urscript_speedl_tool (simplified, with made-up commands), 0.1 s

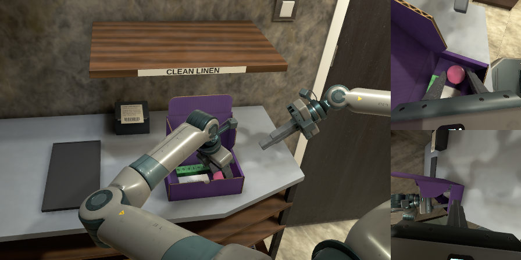R 258 719 926, -79 59 -20, 57 81 15, 0. L 132 807 868, 31 91 26, 63 0 -77, 62. Base. Camera 827, 4 59 81, 100 -6 0

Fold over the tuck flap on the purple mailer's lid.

right: speedl(in_tool([0.084, 0.001, 0.046, 0.06, -0.28, 0.02]), a=5)
right: rq_move(255)
left: speedl(in_tool([0.037, -0.001, -0.082, 0.00, 0.00, 0.00]), a=5)
left: rq_move(131)
set_base([0.000, 0.000, 0.00])
